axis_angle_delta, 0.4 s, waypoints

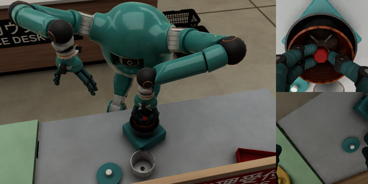R 493 -92 1030, 0 0 -100, 0 100 0, 126, tips 0 -75 146, 12 74 147, -12 74 147. L 440 162 851, 1 0 -100, -3 100 0, 14, tips 0 16 145, 12 -15 146, -12 -15 146. Base. Camera 1041 297 1696, -65 -18 -74, -26 96 0

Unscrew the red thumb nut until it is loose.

right position: 0.0 0.0 0.0
left position: 0.0 0.0 0.3; rotation: 0.56 0.27 -0.78 0.3; gripper: 1.8; thumb: 0.0 0.3 0.1; index: 0.0 -0.2 0.0; middle: 0.0 -0.2 0.0
base: 0.0 0.0 0.0
